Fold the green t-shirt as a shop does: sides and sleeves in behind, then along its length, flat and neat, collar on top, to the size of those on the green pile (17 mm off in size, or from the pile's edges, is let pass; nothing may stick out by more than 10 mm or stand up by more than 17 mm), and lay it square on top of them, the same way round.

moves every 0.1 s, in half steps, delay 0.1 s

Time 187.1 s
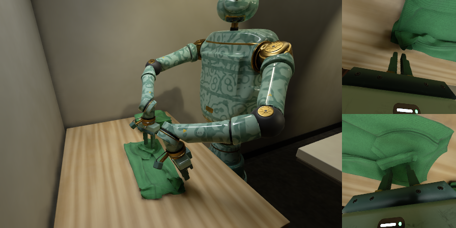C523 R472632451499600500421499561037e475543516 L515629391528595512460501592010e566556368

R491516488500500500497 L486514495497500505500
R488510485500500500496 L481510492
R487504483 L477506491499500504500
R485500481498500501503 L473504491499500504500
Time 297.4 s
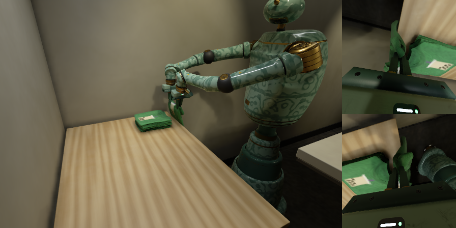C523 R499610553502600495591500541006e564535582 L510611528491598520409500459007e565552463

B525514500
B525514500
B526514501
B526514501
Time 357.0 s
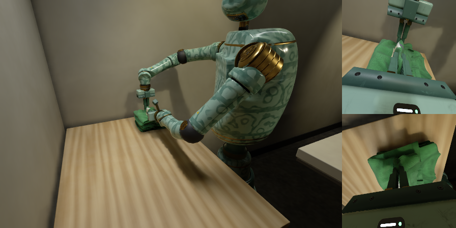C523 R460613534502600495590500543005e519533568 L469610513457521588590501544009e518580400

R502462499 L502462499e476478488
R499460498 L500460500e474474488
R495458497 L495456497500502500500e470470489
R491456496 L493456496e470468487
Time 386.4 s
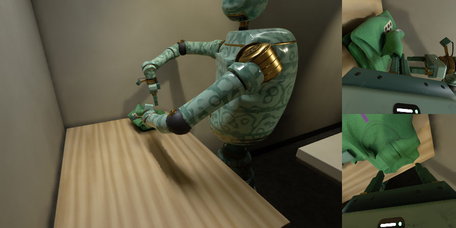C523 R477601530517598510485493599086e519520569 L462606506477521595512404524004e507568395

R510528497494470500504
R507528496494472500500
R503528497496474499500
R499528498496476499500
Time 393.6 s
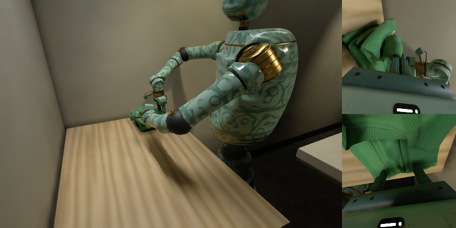C523 R486621532515599507456500590070e522530572 L462606506477521595512404524004e507568395

R504500499500500500495
R506502498
hold
hold
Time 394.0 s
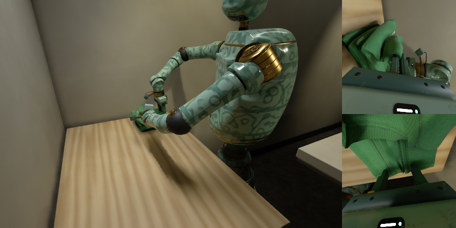C523 R487621532516598508456500590060e522530572 L462606506477521595512404524004e507568395

hold
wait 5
R504492501
R504484499
R502476499
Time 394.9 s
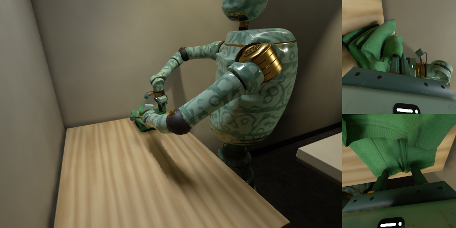C523 R487620532516598508456500590060e523529572 L462606506477521595512404524004e507568395

R500472500
R498472501
R499476498500502500500
R499476498500510500500
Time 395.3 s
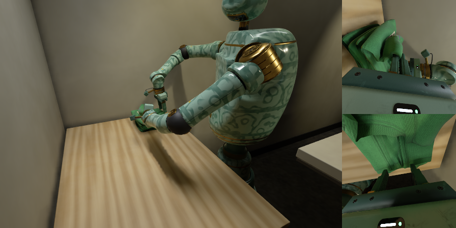C523 R487615532516598508456500590060e523527573 L462606506477521595512404524004e507568395

R500476500500518500500
R499474502502522501500
R499474502502524501500
R496472501502526501500
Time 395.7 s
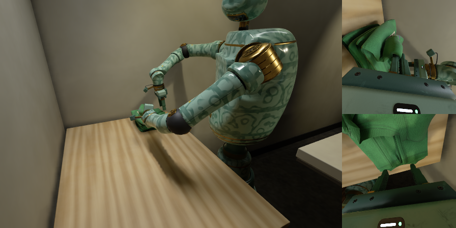C523 R487610532516599507468499595060e524524575 L462606506477521595512404524004e507568395

R494472502501528502497
R493470504502530501500
R491470506502532501500
R489470505502534501500
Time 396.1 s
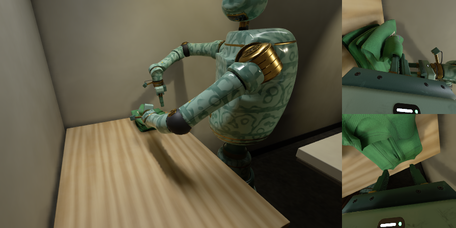C523 R485604533516599505488497599057e526522576 L462606506477521595512404524004e507568395

R487472505502534501500
R486474508503536503500
R482474509503536503500
R480476509503538503497 L504500501
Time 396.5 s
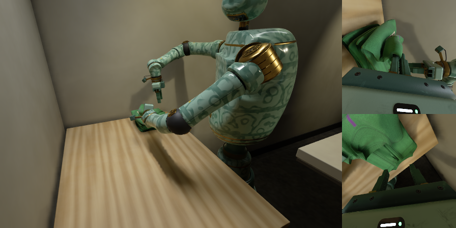C523 R482598534515599502517495598057e527520577 L462606506477521595512404524004e507568395

R479478507502538501500 L509502504
R477480508501538502500 L516502504501500498500
R477482508503536503500 L518502506
R477484508503536503500 L520504507501498496500
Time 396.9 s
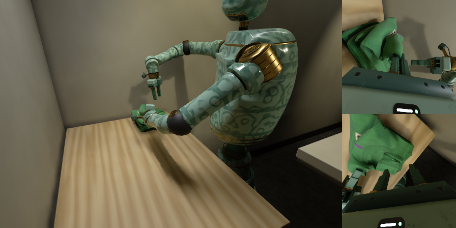C523 R478594536514599500540495591054e527520577 L464606507477521595511403524004e508569395

R477486506503536503500 L525504508
R477488506503536503500 L527506509501500496500
R476490504503536503497 L527506509501500496500
R476492502502534501500 L530506511501500496500
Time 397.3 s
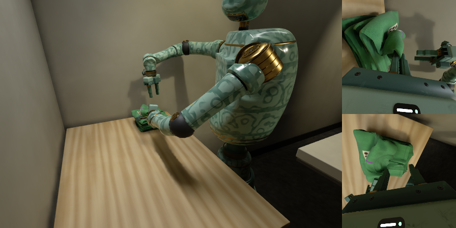C523 R472591537511599499565494575051e525520576 L469608509477521595508403523004e510572395

R478496502502532501500 L527506509501500496500
R480498501501530504500 L525504510501500496500
R481498499501530504500 L525504510
R483500498502528501500 L525504508501498498500
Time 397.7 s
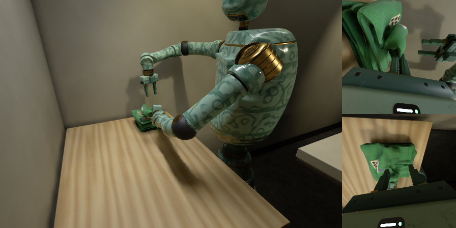C523 R467591537509600497581494559051e524521574 L475609511478521595506403523004e512574395

R483500498502524501500 L520504505501498498500
R484502496502522501500 L516504504501500498500
R486502495501520502500 L511502503501500498500
R493500498501512502500 L507500502
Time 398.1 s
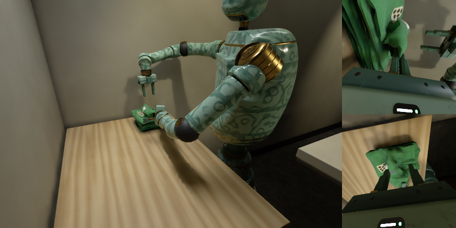C523 R464591537508600497589494544051e522522572 L478610512477520595504403522004e514577395

hold
L502500499
hold
hold
hold
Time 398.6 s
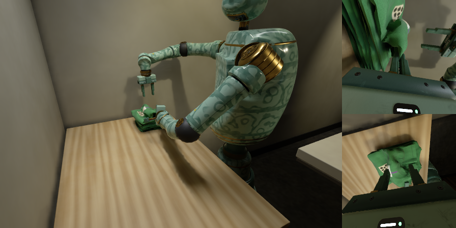C523 R464591537508600497590494543051e522522572 L478610512477520595504402522004e515577395

R498506499
R493514498499500502505
R491522496
R489526497499500504504
R487526497499500504500
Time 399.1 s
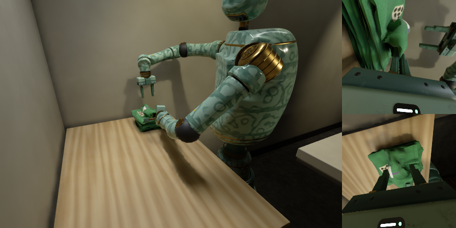C523 R462594536507600497590495543056e521523572 L478610512477520595504402522004e515577395

R487528497499500504504
R486528495499500504500
R489526497499500504500
R491522496
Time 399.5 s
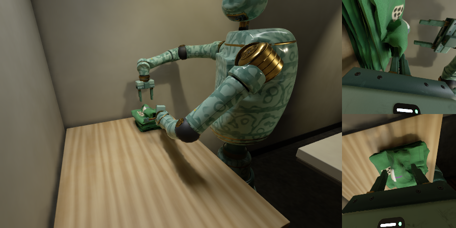C523 R459600535504600496590498543064e520527570 L478610512477520595504402522004e515577395

R491518498499500502500
hold
R500502500501500502503
hold
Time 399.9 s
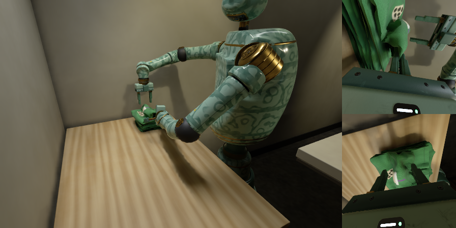C523 R458604535503600495590500543064e519529569 L478610512477520595504402522004e515577395

hold
hold
hold
R500504500500500500497
R500510500500500500493
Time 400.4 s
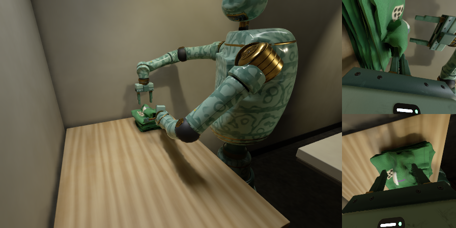C523 R458604535502600496590500543067e519529569 L478610512477520595504402522004e515577395

R500516500
R500520500500500500496
R500522500
R498522501498500501496
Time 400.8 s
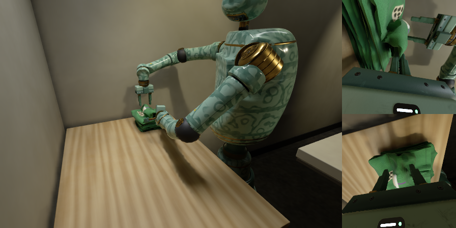C523 R458608535502600496590500543056e519531568 L478610512477520595504402522004e515577395

R499524502
R501524502500500500497
R500522500
R500520500500500500497
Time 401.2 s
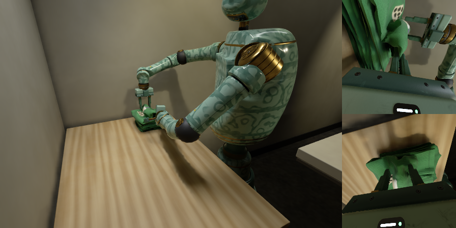C523 R457613535503600495590500543049e519534567 L478610512477520595504402522004e515577395

R500518500
R500514500
hold
hold
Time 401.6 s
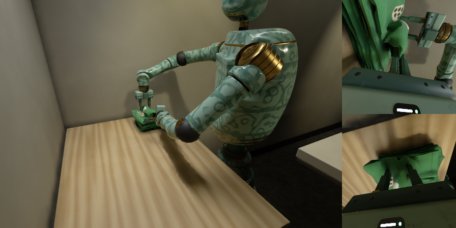C523 R457616535503600495590500543046e518536566 L478610512477520595504402522004e515577395

hold
R500500500500500500485
hold
hold
R502498499
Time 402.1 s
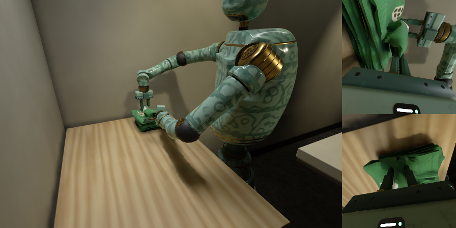C523 R457617536503600495590500543031e518536566 L478610512477520595504402522004e515577395

R502498499501500502484
hold
hold
R500500500500500500485
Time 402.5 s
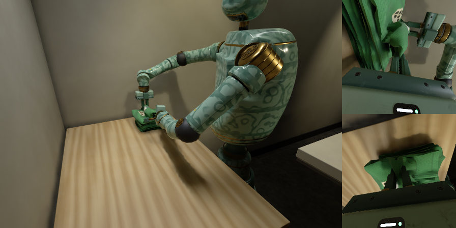C523 R457616535502600495590501543015e519536566 L478610512477520595504402522004e515577395

hold
hold
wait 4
R502500501
R502504501
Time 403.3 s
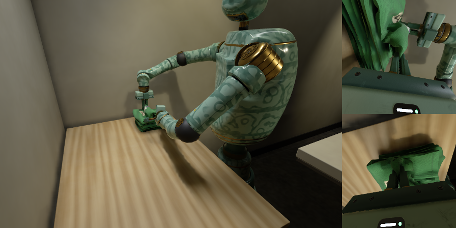C523 R457617535502600495590500543007e518536566 L478610512477520595504402522004e515577395

R502506501
R502508499
R502508499
R502508499
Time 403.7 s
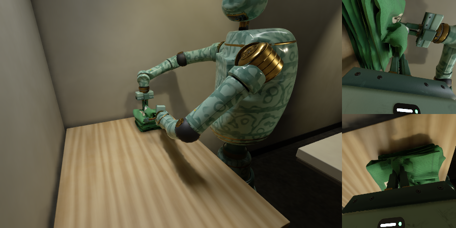C523 R457618536502600495590500543007e519537566 L478610512477520595504402522004e515577395

R502508501
R502508501
R500498500
hold
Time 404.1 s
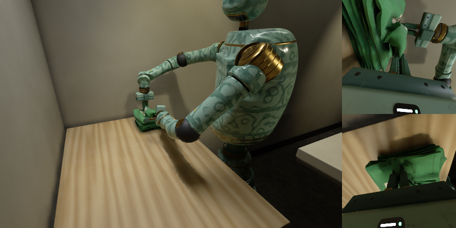C523 R457619536502600495590501543007e519538566 L479610512477520595504402522004e515577395

hold
hold
R502500499
hold
R502500501500500500510
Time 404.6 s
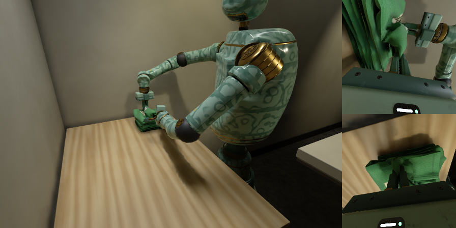C523 R457618536502600495590501543007e519537566 L479610512477520595504402522004e515577395

R504500501500500500506
R507502502499500502500
R507502502499500504503
R507502502497500505511
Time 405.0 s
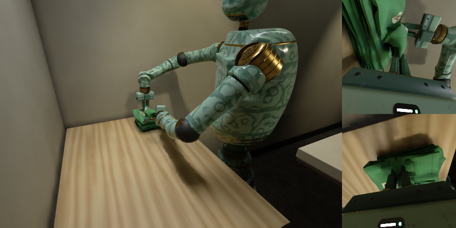C523 R458619536500600494590502543018e520538567 L478610512477520595504402522004e515577395

R507504502
R507506502499500502506
R509504502
R509504502500500500506
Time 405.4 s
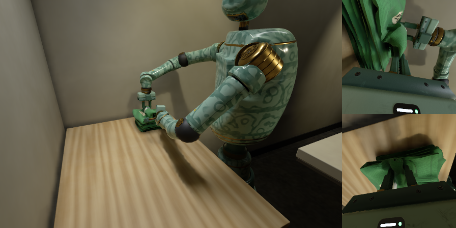C523 R459620537498600493590504543030e521538569 L478610512477520595504402522004e515577395

R507504502
R507502502500500500506
R509502504
hold
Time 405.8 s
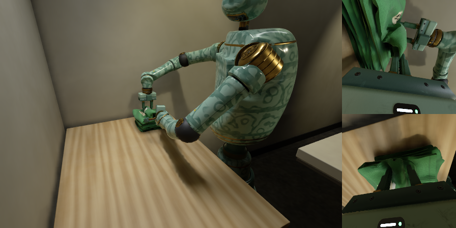C523 R461620537498600493590504543042e523538570 L478610512477520595504402522004e515577395

R505502503
hold
hold
hold
R504502501500500500505 L505500503
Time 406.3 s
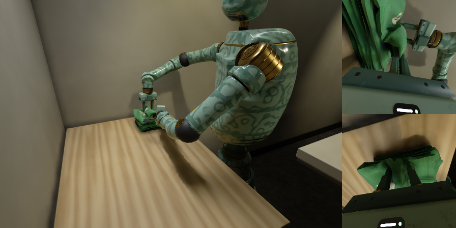C523 R461620537498600493590505543042e523538571 L478610512477520595504402522004e515577395

R507502502500502500510 L509500504499500498500
R507502502 L514500505
R507502502499500498506 L512500505501500498500
R507502502 L512500505501500498500
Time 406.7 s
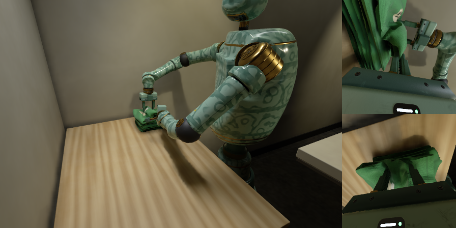C523 R462620538498600493591505542057e524538571 L480610513477521595503403522004e515577395

R507502504500500500505 L512500505
R507502504 L514500505499500498500
R509500502500500500506 L514500505
R509502502 L512500505501498498500
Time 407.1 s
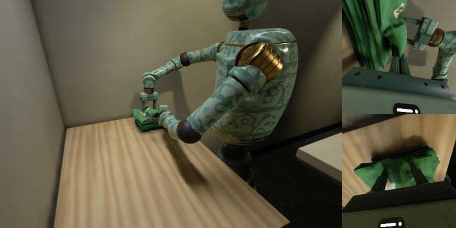C523 R463620538498600493590505542068e525538572 L483610514477521595502402522004e516578396

R507502502501500498505 L512500507501498498500
R507502504 L512500507501500498500
R507502502500500500506 L512498505499500498500
R507502502500500500500 L511500503499500498500
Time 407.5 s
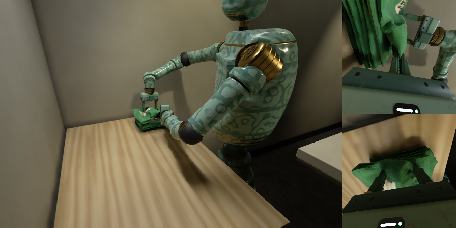C523 R465620539499600494590504542078e525538573 L485611515477521595500402521004e518580397

R507500502 L511500503499500498500
L507500504501500498500
hold
R502502501
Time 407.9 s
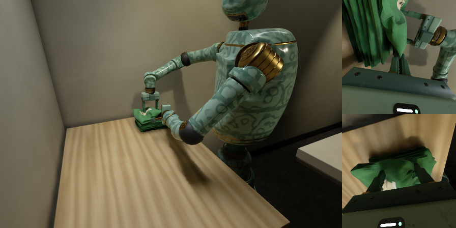C523 R465620539499600494590504542078e526538574 L487611516477521595499402521004e518580397

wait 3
R504502501500500500505 L504500501
R507502502500498500510 L509502502
R507502504 L511502503
R507502502500500500505 L509502504
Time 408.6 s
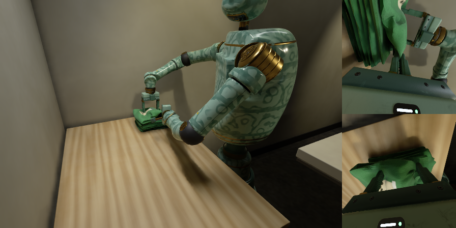C523 R466620539499600494590504543088e526538574 L488611517477521595499402521004e519581397

R507502502 L507502504
R507502502498500501503 L507504504
R507500504499500502500 L509504504
R509500504499500504500 L509502504
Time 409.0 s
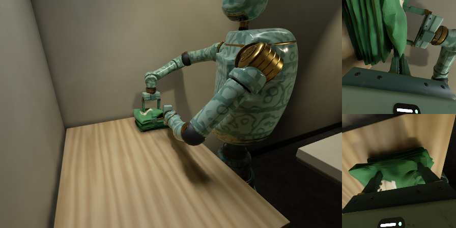C523 R467620540499600493590504543095e527538575 L489612517477521595499402521004e520582398

R512500505497500505500 L509502504
R512500505497500505500 L509502504
R514500505497500505500 L509504504
R514500505497500505500 L509502504
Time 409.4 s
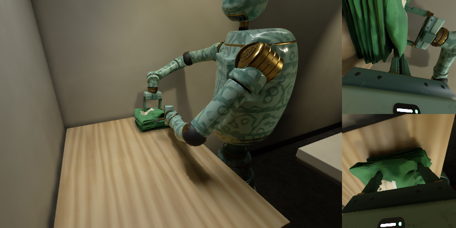C523 R468620541496600492590508543095e530537577 L491612518477521595499402521004e521583398

R512500505497500505500 L509502504
R512500505497500505500 L509502504
L507502502
hold
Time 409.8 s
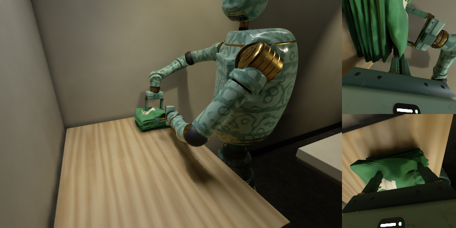C523 R471619542492599490590512543095e534537580 L493613519477521595499402521004e523584399

hold
hold
R502494501
R505486503
